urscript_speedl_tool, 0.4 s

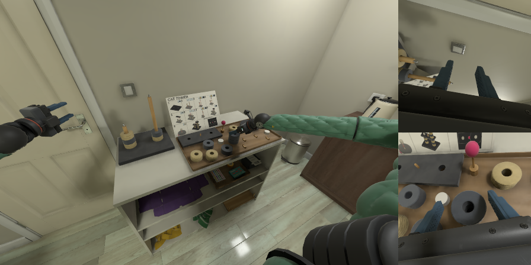R 247 504 758, -50 67 55, 74 0 68, 86. L -569 243 522, 6 0 100, 0 -100 0, 44. Base. Head -22 34. Camera 1464, 0 57 82, 100 0 0

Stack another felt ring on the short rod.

speedl(in_tool([-0.056, 0.002, 0.063, 0.00, 0.00, 0.00]), a=5) # right
rq_move(56) # right
speedl(in_tool([0.001, -0.001, 0.001, 0.00, 0.00, 0.00]), a=5) # left
rq_move(154) # left
set_base([0.000, 0.000, 0.000])
set_head([0.00, 0.00])
